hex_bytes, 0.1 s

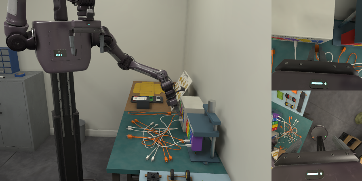R -199 114 935, 0 100 0, -89 0 -45, 110. L 292 582 1383, 42 91 -3, -7 0 -100, 13. Base. Camera 706, 0 29 96, 100 0 0

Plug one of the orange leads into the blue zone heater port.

800800800800800800000825806811800800800FFF800800800
